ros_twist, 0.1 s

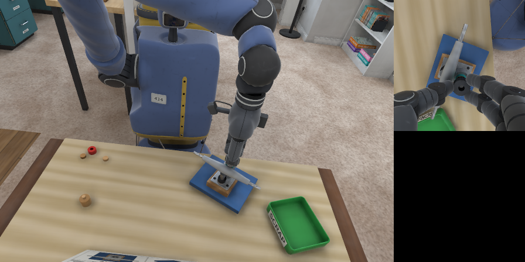R 575 195 137, -1 -1 -100, -96 28 1, 17, tips 0 -20 176, 15 20 178, -15 19 177. Camera 1000 58 625, -72 6 -69, 0 100 8

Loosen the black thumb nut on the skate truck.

twist: {linear: {x: 0.002, y: 0.007, z: 0.001}, angular: {x: 0.01, y: -0.01, z: 1.92}}
gripper: {position: 0.002}
thumb: {thumb_x: 0.000, thumb_y: 0.000, thumb_z: 0.000}
index: {index_x: 0.000, index_y: 0.000, index_z: 0.000}
middle: {middle_x: 0.000, middle_y: 0.000, middle_z: 0.000}
